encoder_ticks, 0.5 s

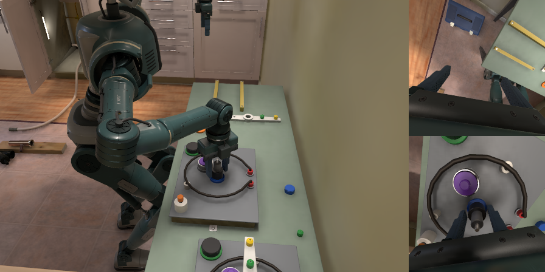R joints 102 92 -114 129 -98 81 107, 304 -375 72, 0 0 -100, 94 35 0, 45. L joints -17 113 25 106 113 -89 25, 387 402 250, 0 0 -100, 0 -100 0, 110. Torso joints 282. Base. Camera 155 -1099 741, 12 80 -59, 99 -15 0
3211,3099,749,3520,930,2970,3266,45,1850,3337,2329,3259,3332,1035,2330,110,282,0,0,2048

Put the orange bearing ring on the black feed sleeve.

3277,3063,864,3560,1055,3102,3290,59,1849,3337,2329,3258,3332,1036,2330,110,282,0,0,2048
